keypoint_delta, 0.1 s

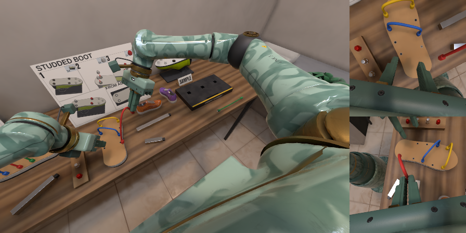R -160 341 310, -34 83 -43, -78 0 63, 5. L -285 409 197, 1 93 36, 99 4 -13, 40. Base. Camera 1328, 0 79 62, 100 0 0

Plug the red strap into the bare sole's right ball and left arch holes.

R469515493479483487487483481 L505505502498499503498498503 B500500500
